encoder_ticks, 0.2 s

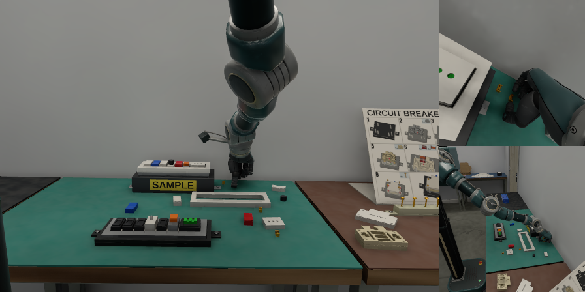R joints 46 16 -43 29 29 -30 23, 703 -241 -3, 1 0 -100, 99 -14 1, 14, tips 17 26 106, 18 67 108, 6 44 74, -10 40 67, -21 39 60. Torso joints 875. Base. Camera -224 -176 309, 98 -1 -19, -1 -100 2
2566,2235,1559,2379,2375,1701,2306,14,17,26,106,18,67,108,6,44,74,-10,40,67,-21,39,60,875,0,0,2048

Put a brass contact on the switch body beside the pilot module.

2565,2236,1559,2384,2373,1698,2309,7,17,31,106,18,62,108,6,44,74,-10,40,66,-21,39,59,875,0,0,2048
